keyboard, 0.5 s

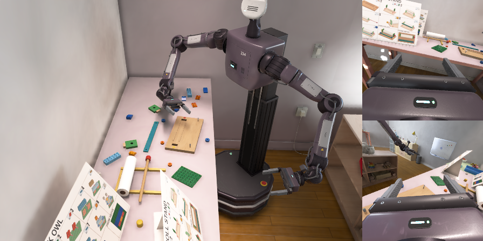R -8 1013 1431, 55 7 -83, -78 -32 -54, 110. L 403 1075 946, -99 9 -8, -9 -7 99, 110. Base. Camera 1177, 0 60 80, 100 1 0

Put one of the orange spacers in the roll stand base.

R> f37 s1 L> f37
